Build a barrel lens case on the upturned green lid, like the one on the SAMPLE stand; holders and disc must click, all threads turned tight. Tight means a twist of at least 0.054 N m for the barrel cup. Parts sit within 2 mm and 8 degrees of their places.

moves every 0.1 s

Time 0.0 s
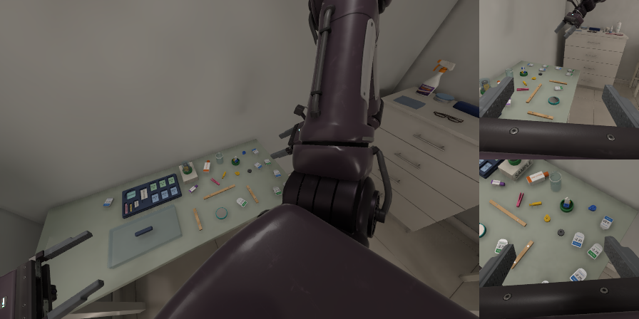C548 R538609367439573530540496591110e540499330 L423599269575507565565502424110e404579151 E449548

R500499499 L501499499
B500497495
B500488484
R502500500 L501500500 B500475469
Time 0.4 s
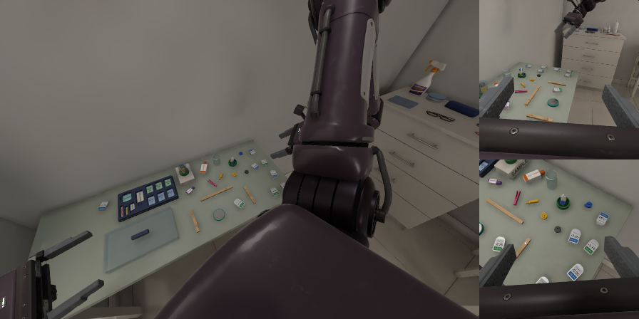C548 R538608367439573531540495591110e539499331 L423599269575506565565502424110e406579150 E449548

B499464454
B498455442
B497449434
B497447431
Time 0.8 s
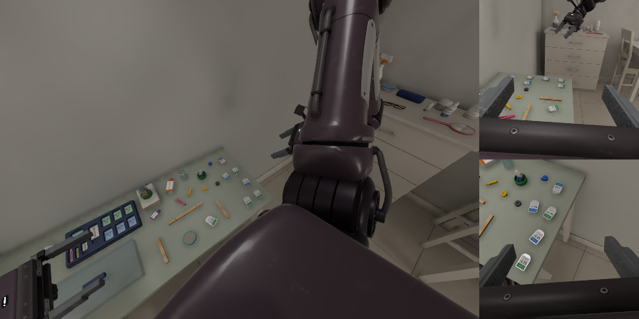C548 R538609367439573530540496591110e535499328 L423599269575507565565502424110e404579145 E449548

B497448432
B498451436
B498457444
B499466455
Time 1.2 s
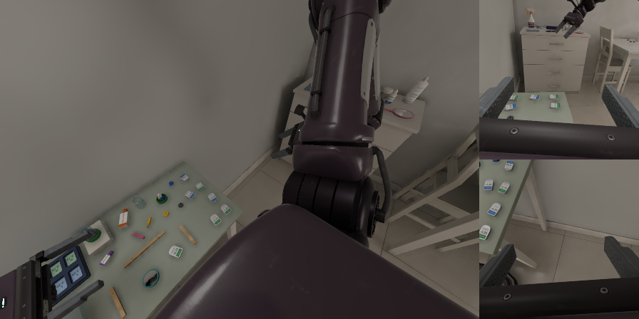C548 R537609366439573530540496591110e539499329 L423599268575507565565502424110e404579150 E449548

B499477469
B500489485
hold
hold
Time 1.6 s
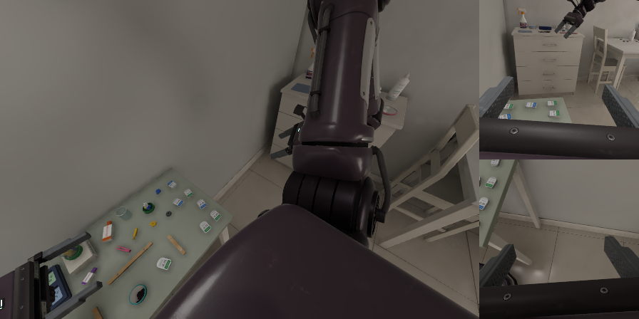C548 R537609366439573530540496591110e539499329 L422599268575507565565502424110e404579150 E449548

hold
hold
hold
hold
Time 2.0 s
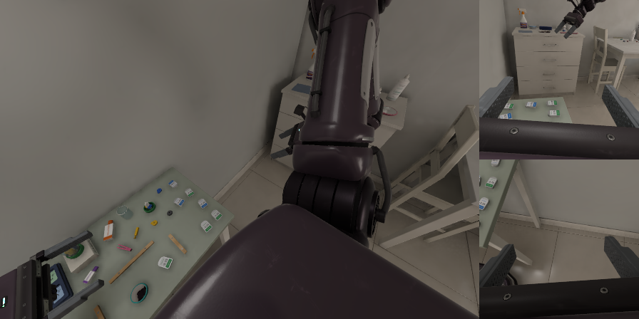C548 R538609367439573530540496591110e539499329 L423599269575507565565502424110e404579150 E449548

hold
hold
E504500
E523501
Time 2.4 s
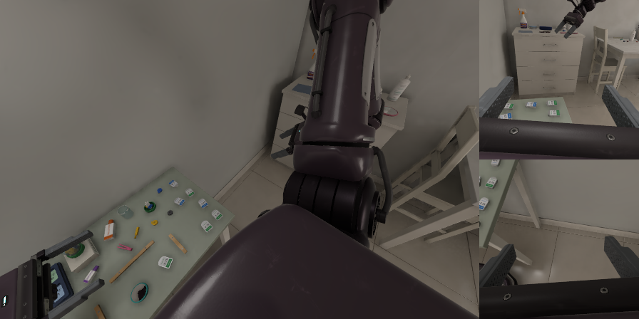C548 R539609367439573531541496591110e541499329 L423599270576507565565502424110e403579152 E449548

E554503
E587504
E611505
E620505
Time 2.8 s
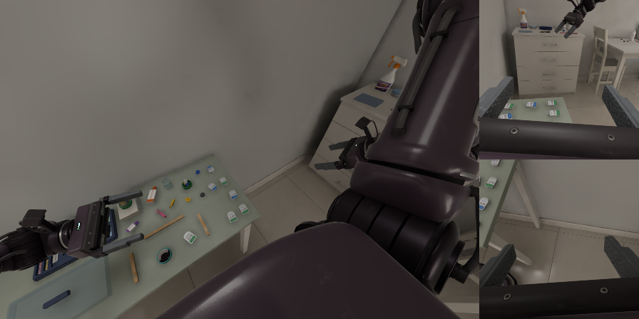C549 R586609344455573551572496570110e574499309 L443599296594507532532502405110e381579193 E470549

E611505
E585504
hold
hold
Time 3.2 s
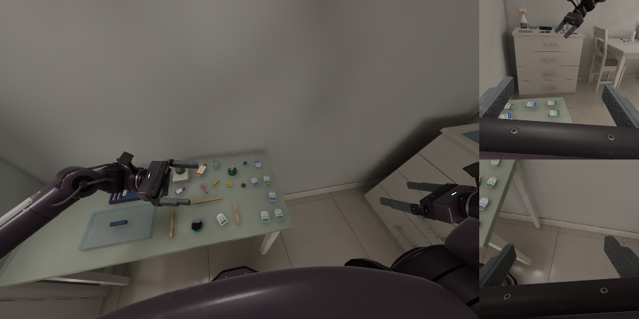C550 R620608308475573563591496541110e596498279 L469598312600507498498502400110e376578237 E491550

hold
hold
hold
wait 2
R505501506496500498460
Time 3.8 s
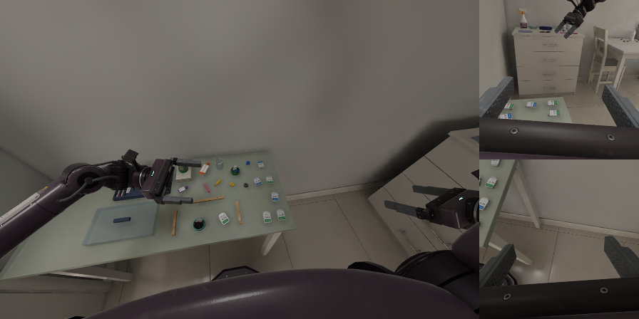C550 R621608306476573564592496540110e597498278 L470598312600507497497502400110e376578238 E491550

R511503516490501494460
R517505529483501490460
R522506539477502485500
R525506547475504481460
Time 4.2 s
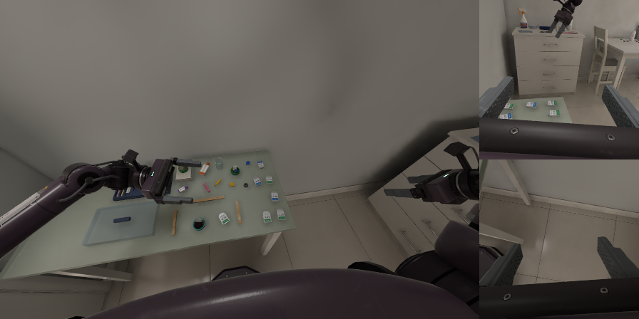C550 R628611319488589544591492540086e582498289 L470598312600507497497502400110e376578239 E491550

R525507550475505478460
R524508551478506475460e449530539 L500499498
R523509552481507472460e454539536
R521510553484507469500e457549534
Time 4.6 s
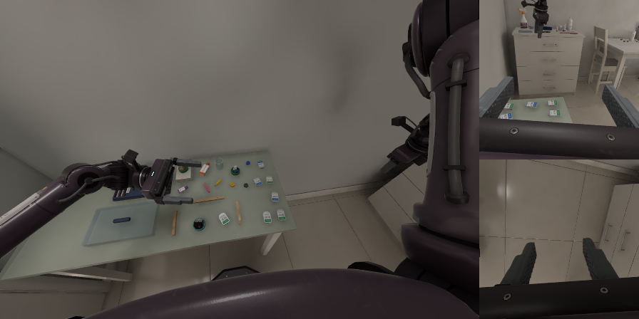C550 R639615341525596511589472537050e561510305 L470598312600507497497502400110e376578238 E491550

R519510553487507466500
R516510552491506464500
R512510550494504463500
R508509545499501462500
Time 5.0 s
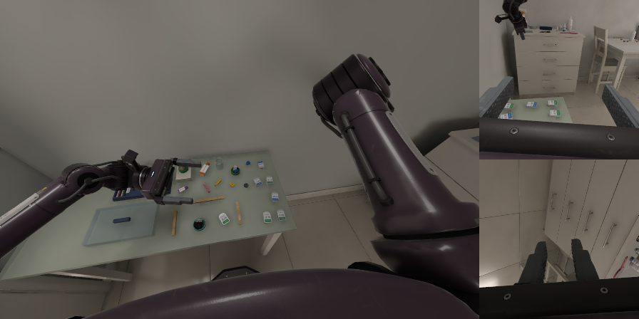C550 R646620364570571494568436537030e547538316 L470598312600507497497502400110e376578237 E491550

R503507539503497461500
R496504533505493462500
R490502528507490463500
R485500523509486465500
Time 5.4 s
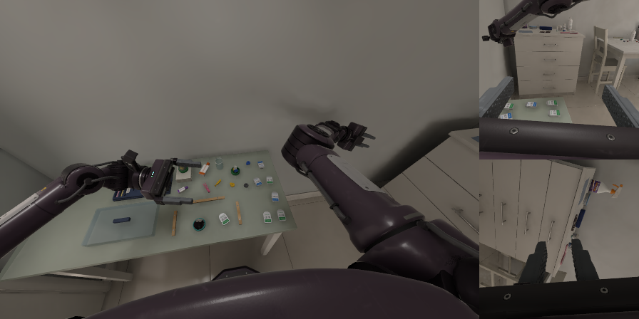C550 R645622380597523504520408534030e540571313 L470598312600507497497502400110e376578237 E491550

R481500519510482466500
R479497516510478468500
R477497512509476470500
R475495509508473472500
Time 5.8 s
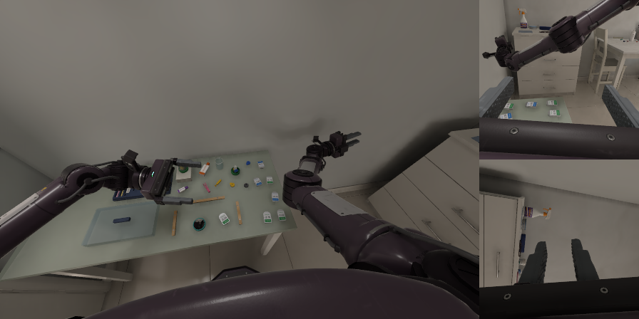C550 R635622388591475533468407518030e544597301 L470598312600507497497502400110e376578237 E491550

R472495506506471474500
R470493505504469475500e545531470
R469493502503468476500e552522473
R468494500502468477500e555514475
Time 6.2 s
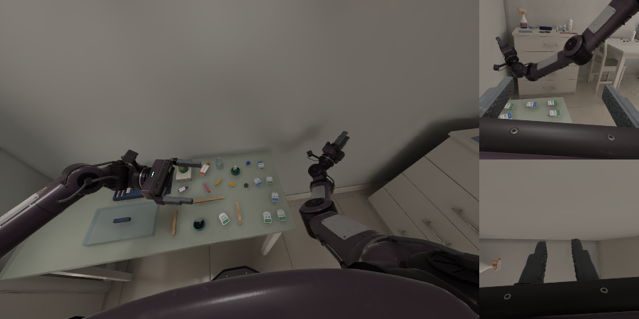C550 R622621390554445563436424489030e560611288 L470598312600507497497502400110e376578238 E491550

R465496499500467478500e557504480
R465497497498467479500
R466498495497469480500
R464499495496469480500e543486494
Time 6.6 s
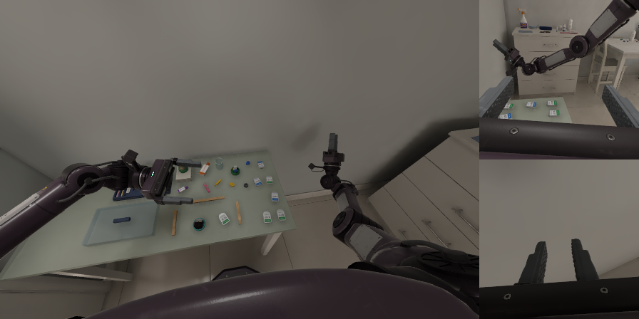C550 R606621390501437578430444456030e581611281 L470598312600507497497502400110e376578238 E491550

R462500494495469480500e537486493
R459500492494468479500e534481496
R456501491493467479500e533476501
R455503490491468479500
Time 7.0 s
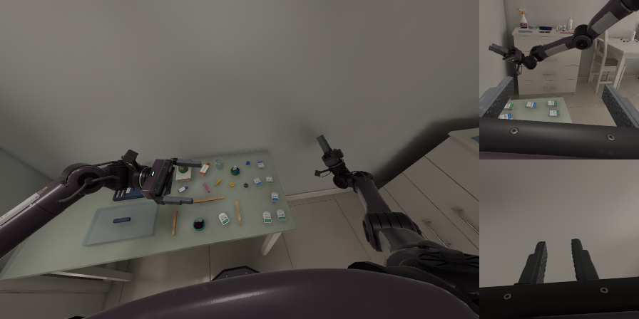C550 R589622387448452570443458429030e596604279 L470598312600507497497502400110e376578238 E491550

R455504489491470478500
R454505488490472478500
R452506487489474477500
R448507486488475476500
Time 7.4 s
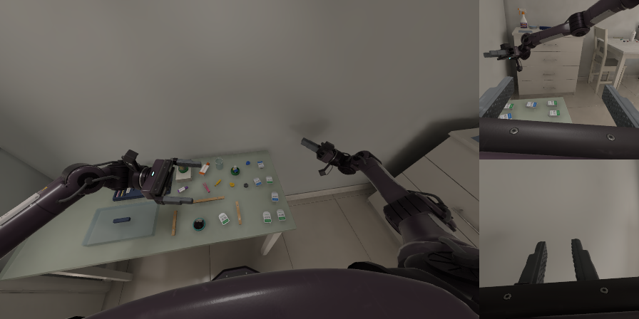C550 R569625382412484545464461415030e605591284 L470598312600507497497502400110e376578238 E491550

R445508485488477475500
R442510483488482473500
R441512482488487472500
R441513481489491472500
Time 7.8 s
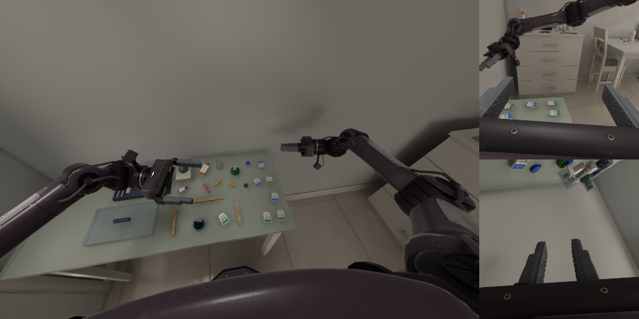C550 R544630376405527518472457414030e607581289 L470598312600507497497502400110e376578238 E491550

R443514482492495472500e495495507
R446516480495500473500e495498507
R448516478498503474500
R450516475501505476500
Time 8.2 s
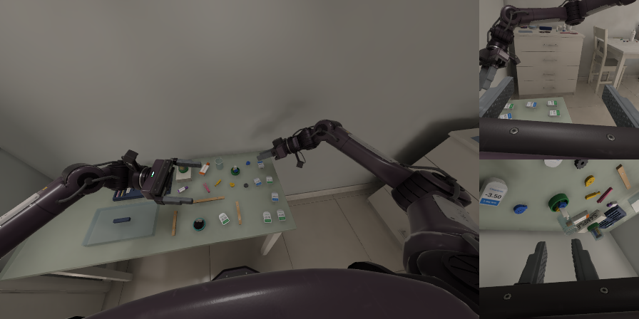C550 R520637367424564512457464417030e605581292 L470598312600507497497502400110e376578238 E491550

R452517473504507477500
R456519471507509480500
R460521470510509483500
R467523473510508486500
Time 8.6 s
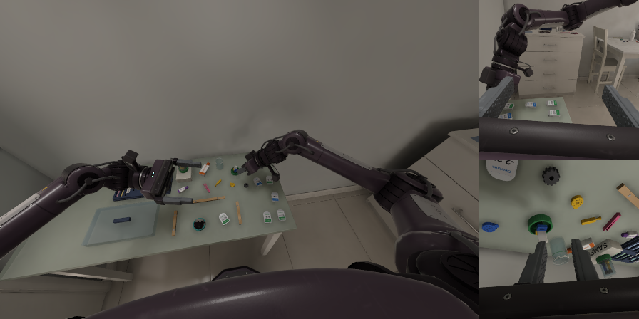C550 R500646355449581527439487422030e598587294 L470599312600507497497502400110e376578238 E491550

R476522479508507490500
R486519487505504494500
R495514494
R500508498
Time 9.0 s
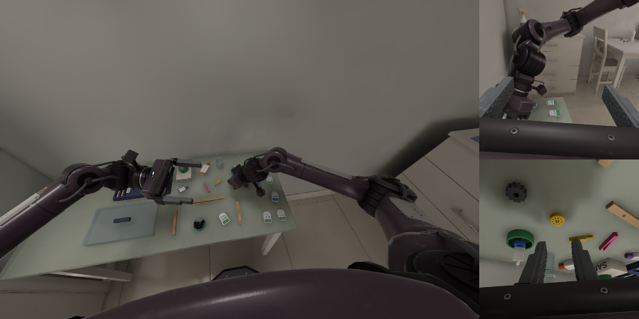C550 R493654349459584536434500425030e592592295 L470599312600507497497502400110e377578238 E491550

hold
hold
hold
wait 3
R502499499
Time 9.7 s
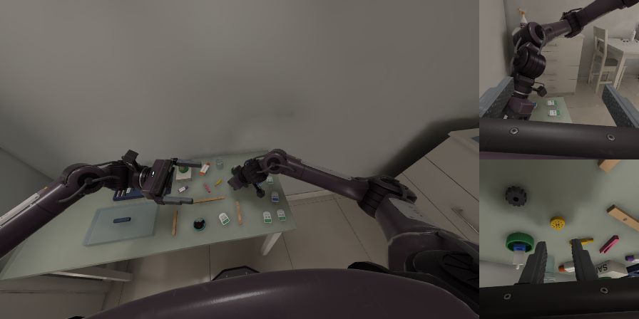C550 R493655349459584536434500425030e592592295 L470599312600507497497502400110e376578238 E491550

hold
hold
R500499499
R500500499
R500503500501500501500e501499501
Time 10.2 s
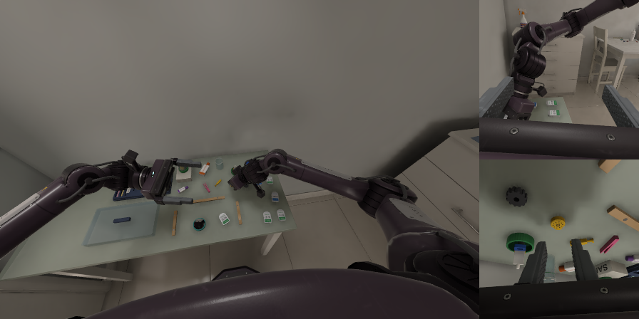C550 R493655349459583536434500425030e593592295 L470599312600507497497502400110e376578238 E491550

R499507500503500503500
R498511501504500505500
R498515501505500506500
R499515502505500505500
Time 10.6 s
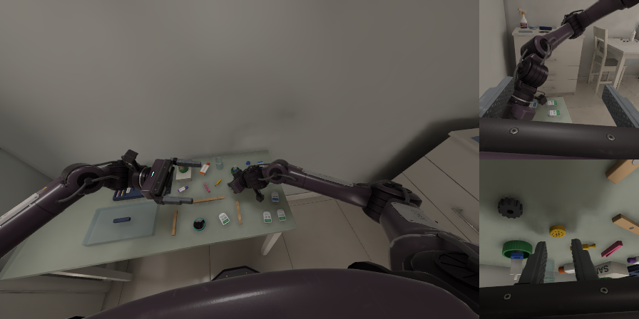C550 R492661350453578541434500425030e595594292 L470598312600507497497502400110e376578238 E491550

R499513501503500503500
R498508500
R499505500
hold
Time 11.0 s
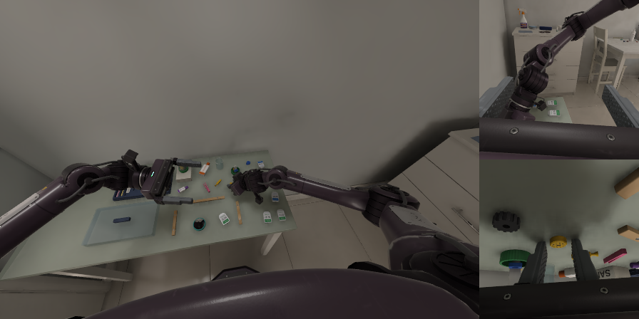C550 R491664350452577542434500425030e595595291 L470598312600507497497502400110e376578238 E491550

hold
R501499499501500500470
R501499499
R501499499500500500500
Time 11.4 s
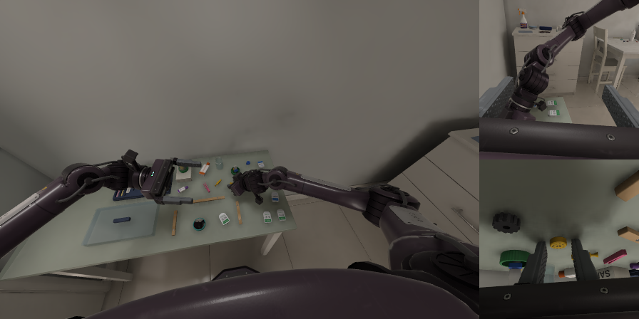C550 R491664350452576543434500425030e595595290 L470598312600507497497502400110e376578238 E491550

hold
hold
hold
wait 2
R500494499
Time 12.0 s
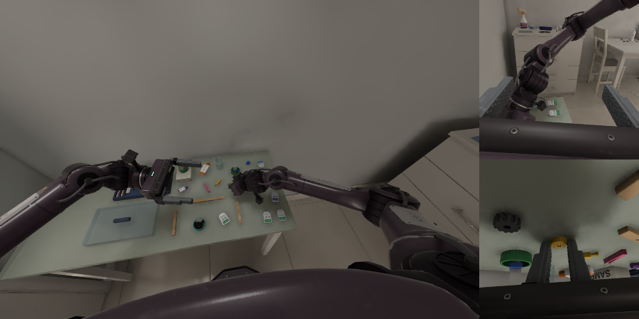C550 R491664350452577543434500425019e595595290 L470598312600507497497502400110e376578238 E491550

R500488499
R501482499501499499500
R502477499503496498500
R503478500507490494500
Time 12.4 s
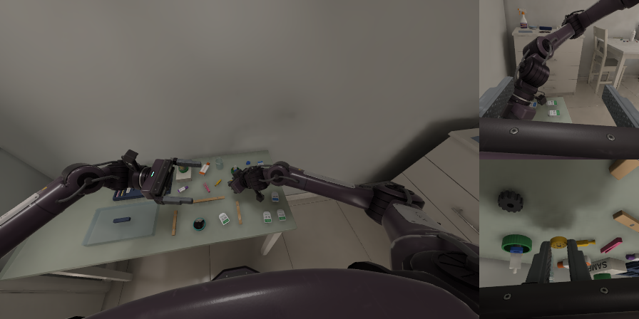C550 R491657350452576543436503423019e596593291 L470598312600507497497502400110e376578238 E491550

R504483501511484490500
R504489501515479486500e503485509
R505493502518477484500e502485509
R506494502519476483500e503485508
